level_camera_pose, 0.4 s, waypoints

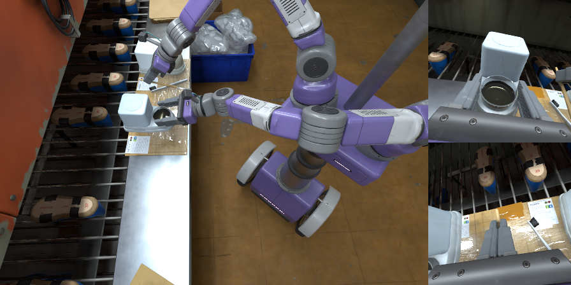R -235 682 629, -62 78 -11, -2 12 99, 5. L -172 678 473, -95 31 2, 2 0 100, 63. Camera 838, 1 88 47, 100 -1 0
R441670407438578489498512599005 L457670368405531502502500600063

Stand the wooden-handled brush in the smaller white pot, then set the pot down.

R444635396413540470478523595000 L457669368405530502502500600053
